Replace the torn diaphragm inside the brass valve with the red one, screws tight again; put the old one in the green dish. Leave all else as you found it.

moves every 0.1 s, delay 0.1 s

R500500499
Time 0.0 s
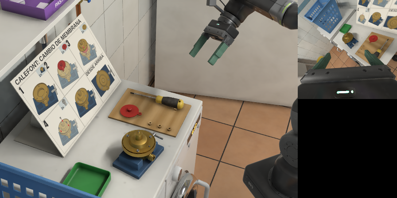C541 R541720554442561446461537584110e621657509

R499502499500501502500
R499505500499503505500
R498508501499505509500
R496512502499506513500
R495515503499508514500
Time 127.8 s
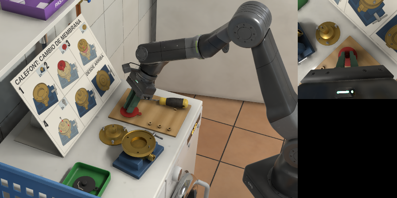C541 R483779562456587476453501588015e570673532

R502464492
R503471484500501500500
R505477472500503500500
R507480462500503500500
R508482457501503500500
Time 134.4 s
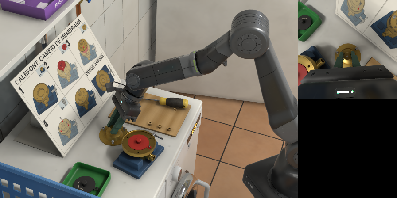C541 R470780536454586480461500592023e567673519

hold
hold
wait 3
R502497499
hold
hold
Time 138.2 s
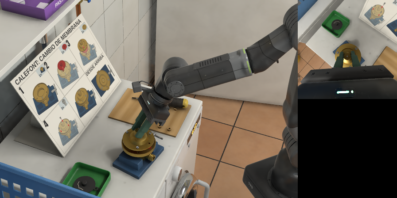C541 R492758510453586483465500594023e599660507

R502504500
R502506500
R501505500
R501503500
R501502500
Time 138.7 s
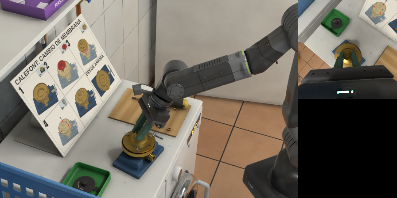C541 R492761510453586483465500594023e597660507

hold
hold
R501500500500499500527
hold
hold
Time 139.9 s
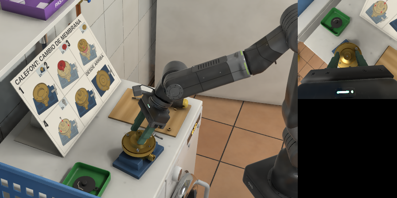C541 R492761510453586482464500593050e598660508

R507472508500502502500
R512484514500503504505
R520495525500506507500
R528501534499509510500
R531503538499510512500
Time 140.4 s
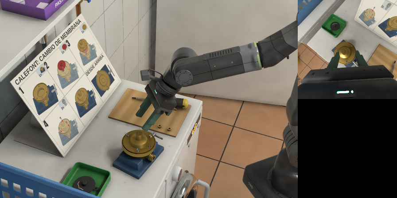C541 R499752519445582485471498596055e612658509

R532504539500511512500
R532505540500511512500
R532505540500511512500
R531508540500511511500
R530513538500510511500
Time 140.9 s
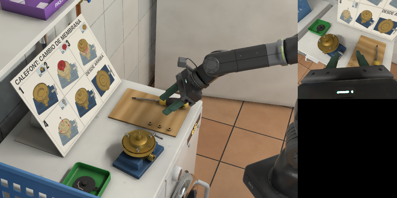C541 R516754541425567497492495600055e625657507

R528517535500510511500
R525520531499511512500
R522524528499510512500
R520526528500510512500
R519526528500511512500
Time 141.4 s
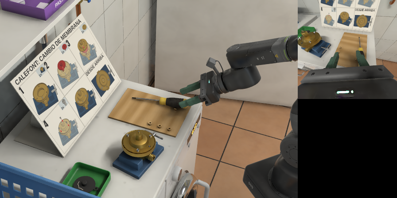C541 R531767561413547514514498599055e615658517

R518525525501510512500
R512515516501506507500
hold
hold
R500500498500500500500
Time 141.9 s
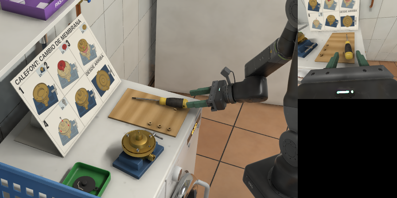C541 R536773568410538522524500597055e608661534

hold
R499501500
R491506503500499500500
R482511507500497500500
R479513508
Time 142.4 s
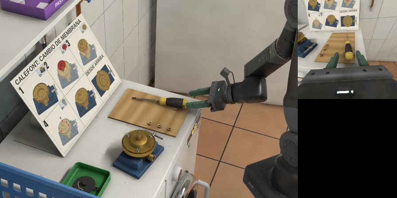C541 R533775569410538521523500597055e604663539

R480512506501498500500
R481510504
R483509503
R489506502
R494502501
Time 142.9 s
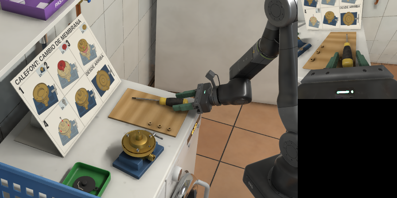C541 R523782572409538519521500598055e595668548

hold
R500500499
R500500499500500500460
R500500499500500500460
R500500499500500500460
hold
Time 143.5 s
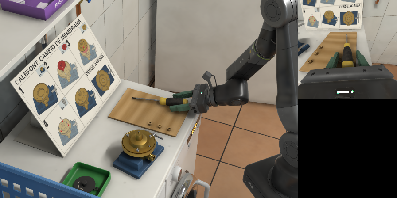C541 R522782573409537519521500598043e594669548

R500499499500500500460
R501502499500500500471
R501501499500500500500
hold
hold
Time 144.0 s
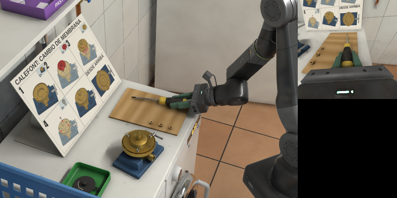C541 R522781573409537519521500598029e594669548

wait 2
R502488497500498497500
R504475495499496495500
R505464493498493492500
R505462493498490489500
R506462492498489487500
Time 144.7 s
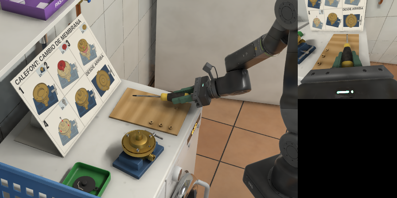C541 R523770570412546510512501599029e607660527

R506464490498489487500
R505467488499489487500
R504470485500488487500
R504472483501488486500
R503473482501489486500
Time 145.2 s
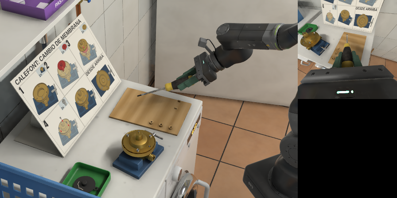C541 R526752564425566492491502600029e619657510

R502473479502490486500
R501473477503491485500
R499473476503492485500
R498474474504493485500
R497475472504493485500
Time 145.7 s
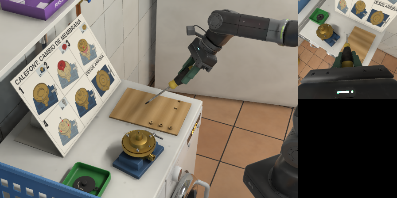C541 R527738553449585485475502597029e626657506

R496475470505494485500
R494476468505495485500
R492478466505496484500
R488483465505497484500
R483488464506498484500
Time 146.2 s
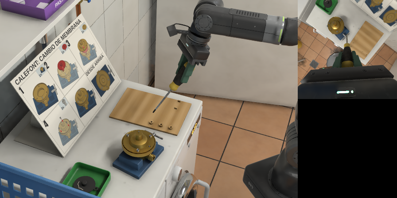C541 R524725536478597491466501594029e622657508

R478494464506498484500
R474499465505499484500
R473503468504500484500
R474505472504500485500
R478506481504500487500
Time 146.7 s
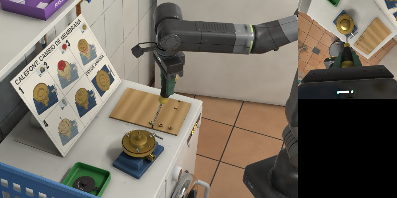C541 R511723517509600502465501594029e595660506

R484505490504500489500
R492503496502500493500
hold
hold
hold
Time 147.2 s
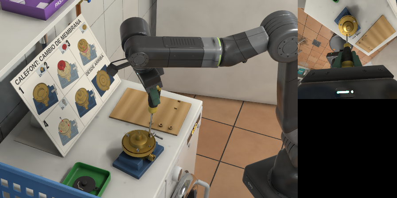C541 R505726513522597507465502594029e585664504

R501501507
R501503514
R502504511
R502503504
R502501500
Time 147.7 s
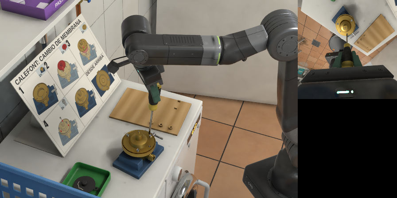C541 R505727517522597506465502594029e584664505

hold
hold
hold
R502502501
R503505501
R503505500
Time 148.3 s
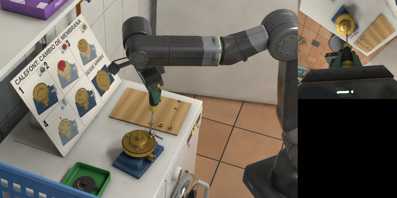C541 R506729517522597506465502594029e585664505

R502503500
hold
hold
R500501500500500500508
R500501499500500501500
R498501498499500505500
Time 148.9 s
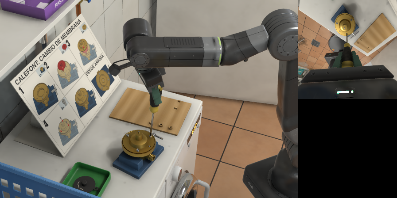C541 R506729517522597506465502594029e585664505

R496501497498500509500
R496501497497500510508
R496501497497500510500
R495501497497500510500
R495501497497500509500
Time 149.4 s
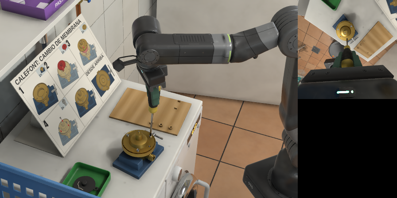C541 R504729516505600502465500594029e592661506

R497501498498500506500
R499501499499500503500
R500501499
hold
R501501499500500500490
hold
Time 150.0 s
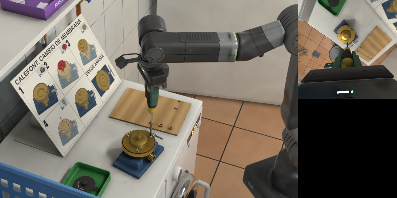C541 R503729516500600500465500594029e594661506

hold
hold
hold
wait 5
R501497499
R500494500499496500500
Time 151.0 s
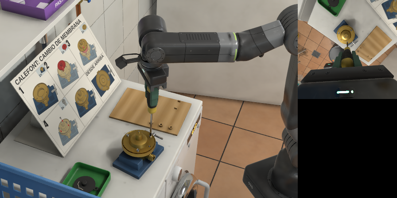C541 R503729515500600500465500594029e594661506

R500495500500477500500
R501498500500457500500
R501500499500447500500
R501499500500446500500
R501499500500446500500
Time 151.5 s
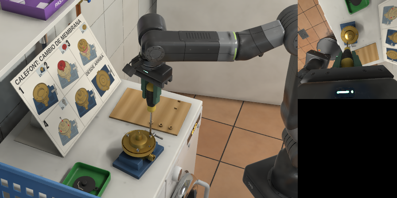C541 R502728516500600500411500545029e594661506

R501499499499445500500
R501499499499445500500
R501499500500445500500
R502499500500445500500
R502499500500446500500
